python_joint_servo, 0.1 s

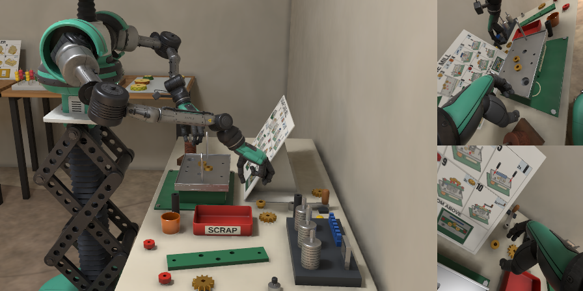R joints 56 57 -71 86 52 -43 41, 574 -298 103, 0 8 -100, 100 -1 0, 50, tips 15 14 124, 24 79 125, 7 80 125, -10 40 66, -22 39 60. L joints 80 45 -108 125 37 -48 53, 358 18 126, 0 1 -100, -69 72 1, 38, tips 15 -20 124, 24 -73 125, 6 -73 125, -10 -40 66, -21 -40 59. Torso joints 339. Base. Camera 478 -1682 692, -1 95 -33, 100 1 0
right.servo_j([0.982, 0.988, -1.243, 1.494, 0.901, -0.759, 0.707])
right.gripper.move(0.050)
right.move_thumb(0.015, 0.014, 0.124)
right.move_index(0.024, 0.079, 0.125)
right.move_middle(0.007, 0.080, 0.125)
right.move_ring(-0.010, 0.040, 0.066)
right.move_little(-0.022, 0.039, 0.060)
left.servo_j([1.394, 0.792, -1.882, 2.183, 0.638, -0.839, 0.933])
left.gripper.move(0.038)
left.move_thumb(0.015, -0.020, 0.124)
left.move_index(0.024, -0.073, 0.125)
left.move_middle(0.006, -0.073, 0.125)
left.move_ring(-0.010, -0.040, 0.066)
left.move_little(-0.021, -0.040, 0.059)
torso.move(0.339)
base.move(0.000, 0.000, 0.000)

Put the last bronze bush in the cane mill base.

right.servo_j([1.004, 0.900, -1.287, 1.357, 0.914, -0.703, 0.677])
right.move_ring(-0.010, 0.040, 0.065)
right.move_little(-0.022, 0.039, 0.059)
left.move_index(0.024, -0.074, 0.125)
